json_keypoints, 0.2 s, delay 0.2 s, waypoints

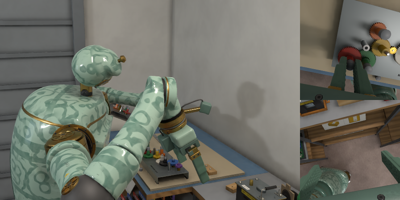R 398 -294 315, 39 14 -91, 34 -94 0, 110. L 280 428 89, 1 1 -100, 35 -94 0, 14. Base. Camera 292 -1085 680, 0 97 -24, 100 0 0
{"right": {"points": [351.4, -310.8, 424.7, 375.9, -233.0, 315.3, 420.1, -355.3, 315.5]}, "left": {"points": [278.6, 427.3, 209.2, 285.8, 412.5, 89.1, 274.0, 444.3, 89.3]}, "base": [0.0, 0.0, 0.000]}

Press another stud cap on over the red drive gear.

{"right": {"points": [352.8, -309.0, 424.9, 377.2, -231.4, 315.3, 421.4, -353.6, 315.7]}, "left": {"points": [279.6, 428.0, 204.9, 283.6, 419.0, 84.9, 276.9, 437.8, 84.9]}, "base": [0.0, 0.2, 0.000]}
